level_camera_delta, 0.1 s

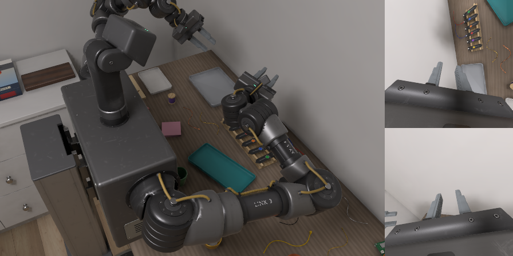R 231 707 922, 57 6 82, 79 26 -56, 33. L 50 725 1123, 73 68 -6, -68 73 5, 31. Base. Camera 1075, -1 71 70, 100 1 0

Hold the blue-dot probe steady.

R509545504489513505500 L519514488486490507489 B500500500
